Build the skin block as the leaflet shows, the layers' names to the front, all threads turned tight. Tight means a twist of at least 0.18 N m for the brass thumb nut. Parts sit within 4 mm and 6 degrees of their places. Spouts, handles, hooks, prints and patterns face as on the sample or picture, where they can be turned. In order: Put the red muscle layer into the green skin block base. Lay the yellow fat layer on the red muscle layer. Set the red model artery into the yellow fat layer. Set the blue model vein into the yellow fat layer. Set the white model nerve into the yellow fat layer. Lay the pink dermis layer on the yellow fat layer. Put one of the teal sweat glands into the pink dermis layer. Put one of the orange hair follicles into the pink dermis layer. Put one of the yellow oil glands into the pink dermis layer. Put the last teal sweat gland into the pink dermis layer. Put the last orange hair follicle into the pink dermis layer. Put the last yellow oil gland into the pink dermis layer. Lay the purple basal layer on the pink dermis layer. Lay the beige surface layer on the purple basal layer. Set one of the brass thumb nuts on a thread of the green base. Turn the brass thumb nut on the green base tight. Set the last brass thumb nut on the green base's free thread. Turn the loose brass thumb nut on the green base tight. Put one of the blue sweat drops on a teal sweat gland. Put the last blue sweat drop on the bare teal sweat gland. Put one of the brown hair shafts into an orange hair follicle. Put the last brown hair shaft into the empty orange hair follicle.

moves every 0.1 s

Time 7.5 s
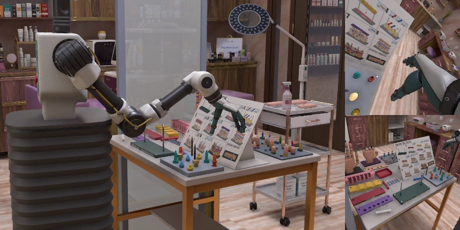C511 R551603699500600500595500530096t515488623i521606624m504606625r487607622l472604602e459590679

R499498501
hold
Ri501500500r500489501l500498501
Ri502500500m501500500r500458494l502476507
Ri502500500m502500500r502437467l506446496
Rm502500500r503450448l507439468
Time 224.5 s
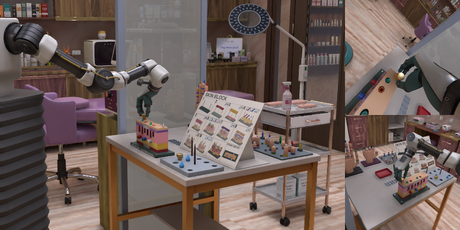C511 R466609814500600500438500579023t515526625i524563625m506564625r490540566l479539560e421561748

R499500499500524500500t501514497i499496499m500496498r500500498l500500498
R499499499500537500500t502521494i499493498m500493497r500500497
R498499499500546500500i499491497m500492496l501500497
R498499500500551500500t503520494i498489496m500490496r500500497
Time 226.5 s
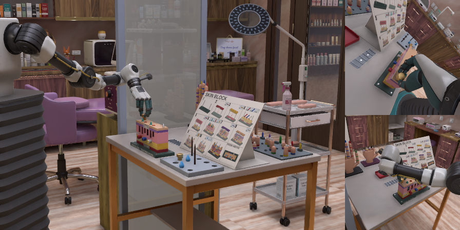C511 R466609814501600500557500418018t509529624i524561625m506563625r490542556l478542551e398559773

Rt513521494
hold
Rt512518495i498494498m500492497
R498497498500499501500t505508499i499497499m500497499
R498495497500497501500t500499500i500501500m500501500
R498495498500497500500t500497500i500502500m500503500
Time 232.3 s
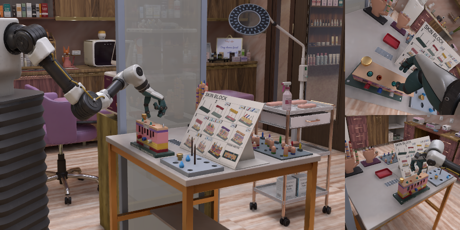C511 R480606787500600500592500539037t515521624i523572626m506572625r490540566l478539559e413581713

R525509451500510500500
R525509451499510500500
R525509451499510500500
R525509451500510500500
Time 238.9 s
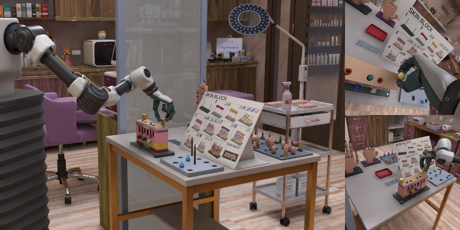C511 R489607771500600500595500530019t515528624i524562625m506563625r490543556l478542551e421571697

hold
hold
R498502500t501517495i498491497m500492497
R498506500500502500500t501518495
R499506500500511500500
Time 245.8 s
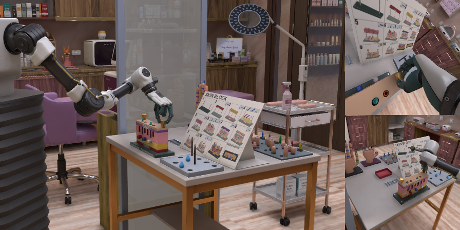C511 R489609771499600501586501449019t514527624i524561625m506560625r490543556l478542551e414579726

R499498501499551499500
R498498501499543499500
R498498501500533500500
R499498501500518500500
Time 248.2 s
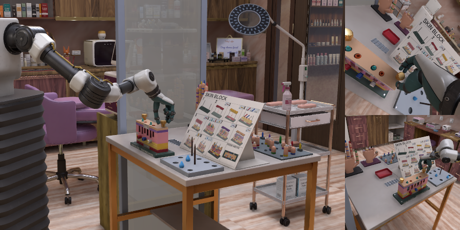C511 R489609771500600499576501565035t514522625i524572625m506571625r490540566l479539559e426562688

R500497500501460500500
R501498500501463500500
R501498500500464500500
R501497500500464500500
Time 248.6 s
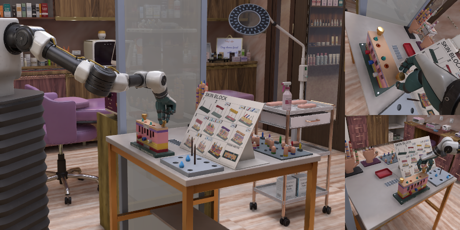C511 R489609771500600499532501595035t514522625i524572625m506571625r490540566l479539559e431552687

R500498500500463500500
R499498500500461500500
R498498501500460500500t501505500i500496500m500497500
R498498501501462500500t501506500i500495500m500495500
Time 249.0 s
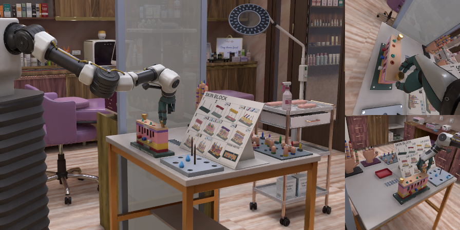C511 R490608771500600499480501598033t515523625i524571625m506571625r490540566l479539559e433556700

R497499501500467500500t500506500i500495500
R497499500500479500500t500506500i500495500m500495500
R497498500500490500500t500501499i500495500m500495500
Rt500501499i500495500m500495500
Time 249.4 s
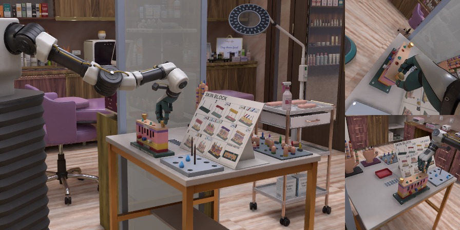C511 R489608771500600501450499587023t515526625i524564625m506564625r490540566l479539559e434556714

R498499499499501499500i500495500m500495500
R499499499499510499500i500499500m500495500
R499500498499521499500t500509498i499497499m500498499
R500499498500531500500t501517496i498494498m500496497r500500497l500501498
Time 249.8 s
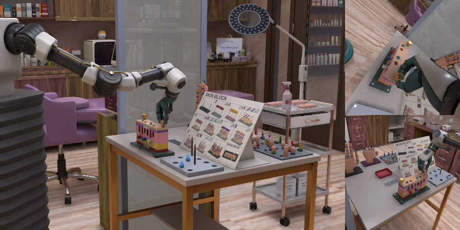C511 R489609772500600500462501592021t515525624i524562626m506561626r490540566l479539559e433557709

R499499498500538500500t502523493i498490496m499492495l501500497
R499498499500540500500t503520494r500500497l501501497
R498498500500539500500i498488496m499490496r500500497l501501498
R498498500500537500500t504519495m500490496r500500497l501500498
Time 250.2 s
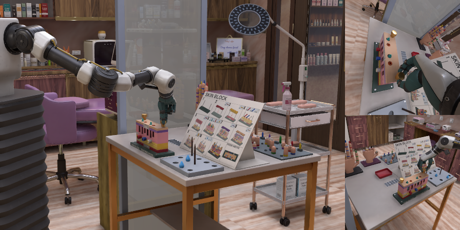C511 R489609771500600499513501599018t514529624i524562625m505562625r490540562l479540556e432554691

R498498500500536499500r500500497l500500498
R498498500500536499500
R498498500500536499500t505519494r500501497l500500498
R499499500500540500500
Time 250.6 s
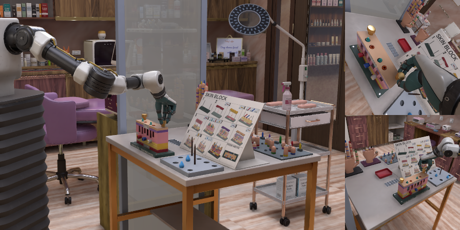C511 R489609771500600500558500581018t513529624i524562625m506562625r490540559l479540554e429555685

R499499500500546500500l500501498
R499498500500551500500
R499498500499552499500r499501499
R499498500499553499500
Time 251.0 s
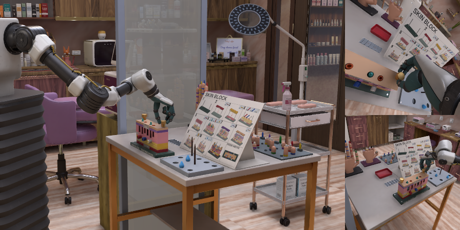C511 R489609771499600501596500529018t514528624i524562626m506561625r490541557l478541552e421572697

R499498501499553500500r500501499l500501499
R499498501499553500500
R498498500499554500500
R498498500499553500500t505520494r500501499
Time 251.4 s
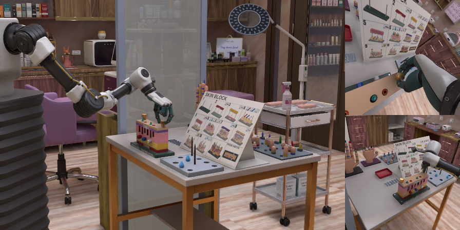C511 R489609771500600501594500467018t514528624i524561625m506561625r490542556l478542551e413580722

R498498501499553501500
R498498501499548501500
R498498501499539501500
R498498501499526500500
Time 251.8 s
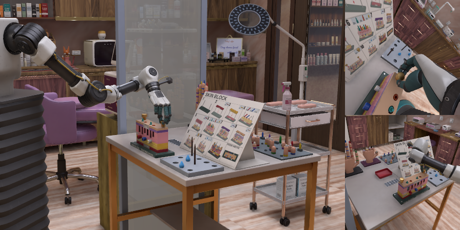C511 R489609771500600501553501415018t514528624i524561625m506561625r490543556l478542551e415572742

R498497501499514500500
hold
hold
R498496501500497501500t504515496i498491497m500493497
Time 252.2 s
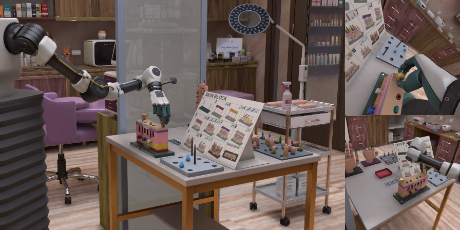C511 R489609771500600500537500407018t514528624i524561625m506561625r490543556l478542551e416570745

R498495501500495501500t501505499i499497499m500498499
Rt500499500i500501500m500501500
R498496500500497500500t500497500i500503500m500503500
R498496500500491500500t500495500i500504500m500505500
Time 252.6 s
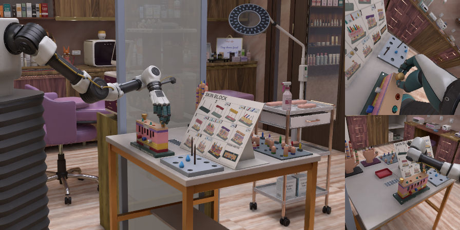C511 R489609771500600500540500409022t514526624i524563626m506563625r490543556l478542551e415570744

R498498500500481500500t500493500i500509500m500509500r500498504l500498504
R499499500500467500500t500497500i500507500r500499504l500499503
R499499499500456500500i500504500m500504500r500498507l501498506
R499498498500449500500t501501500l500500503
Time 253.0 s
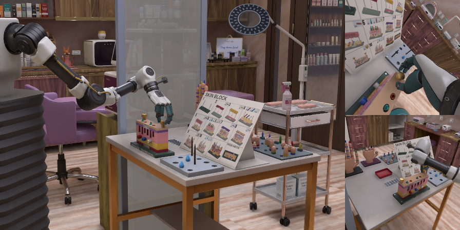C511 R489609771500600500574500433036t514521624i524572626m506572625r490541560l478540555e413577733

R498498499500448500500r500500504l500500503
R498498500500447500500r500500502l500500502
R499498501500447500500r500500502
R499498500501448500500
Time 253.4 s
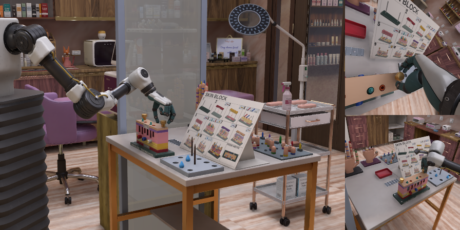C511 R489608771500600499600500498035t515522624i524572626m506572625r490540565l478540558e416578709

R499498500501448500500r500500501l501500501
R498498500501448501500
R498498501501449501500
R499498501501455501500l500499501
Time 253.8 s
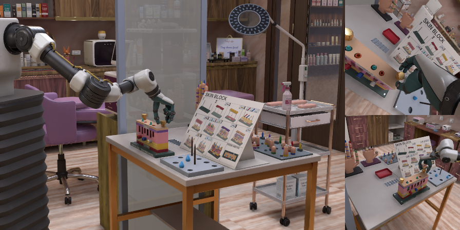C511 R489609771500600499576501565035t515522624i524572626m506572625r490540566l479540559e426561688

R501498501501461500500
R501497500501464500500
R501498500501465500500
R500498500500465500500
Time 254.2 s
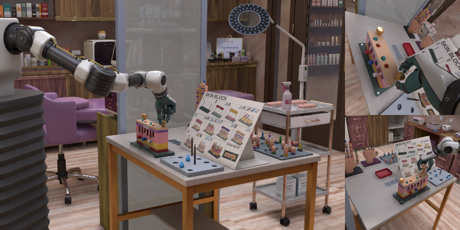C511 R489608771500600499533500594035t515522624i524572626m506572625r490540566l479539560e431552686

R499498500500464500500
R499498500500461500500
R499498500500459500500t500502500i500496500m500498500
R498498501500461500500t500505500i500494500m500495500
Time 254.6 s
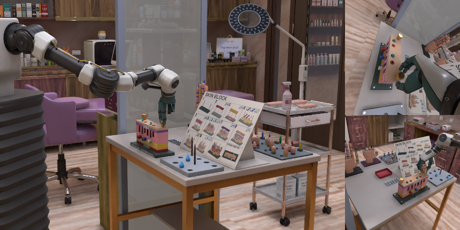C511 R489609771500600500482501598034t515522624i524571626m506571625r490540566l479539560e433556700

R497499501500467500500i500494500
R497499501500477500500t500504500i500494500m500495500
Rt500504500i500494500m500495500
R498498499t500499500i500494500m500495500
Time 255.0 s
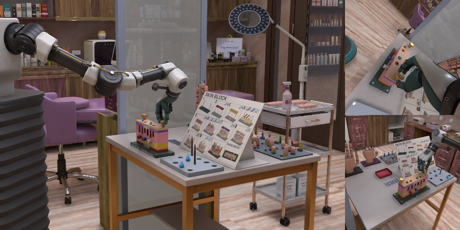C511 R489609772500600500451500587024t515525625i524564626m506566625r490540566l479539560e434556714

Ri500493500m500495500
R499499499500508500500i499498499m500495500
R499499498500519500500t500504499i499496498m500499499
R500499497499530500500t501513497i498494498m500497498r500500499l500501498
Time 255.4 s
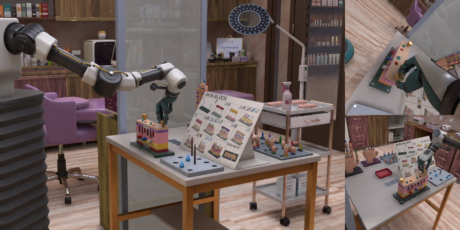C511 R489609772500600500456500590022t515524625i524561626m506561626r490540566l479539560e434557709

R499499497499538499500t501520495i498490497m500494497r500500497l501500497
R499498498500541499500t502521494i498487496m500491496l501500497
R499498499501540499500t502519495m500490496r500500497l501500497
R499499500501538500500r500500497
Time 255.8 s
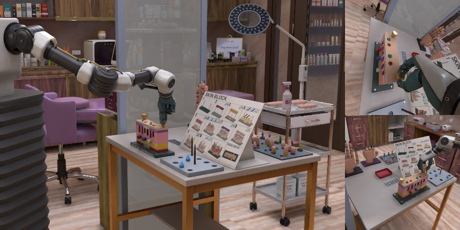C511 R489609771500600499511501599018t514528624i525561626m506562625r491540563l479539556e432554691

R498499500500537500500l500500498
R498498500500537500500t504518494r500500497l500500498
R498499499500537500500
R498499499500541500500t505519494m499489495r499501497l500501498
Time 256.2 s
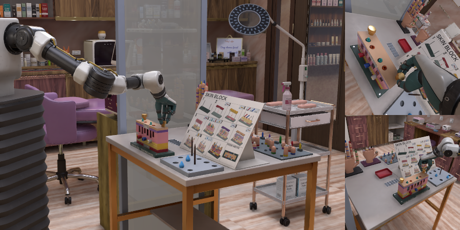C511 R489609771500600500558500582018t514528624i525560626m507562625r491540559l479539554e429555685

R498499499500547500500
R498498499499551499500
R498498499499553499500r500501499l500501499
R498498500499553500500
